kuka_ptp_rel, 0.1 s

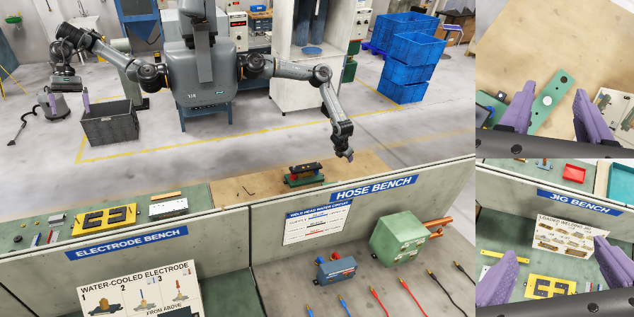R joints 60 135 -30 127 -64 32 -92, 301 -520 1602, 59 -1 -81, 34 -90 26, 94. L joints 46 80 -90 75 -57 -28 19, 253 739 1081, -19 51 -84, 94 35 0, 48. Torso joints 747. Base. Camera 1314 -128 2072, -77 17 -62, 24 97 -3

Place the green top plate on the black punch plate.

R: PTP_REL {A1 -0.47, A2 0.09, A3 0.92, A4 -0.53, A5 -0.33, A6 0.62, A7 -0.02}
L: PTP_REL {A1 1.17, A2 0.48, A3 -0.92, A4 0.66, A5 -0.39, A6 0.02, A7 0.25}
SET_torso({t1 -8.9})
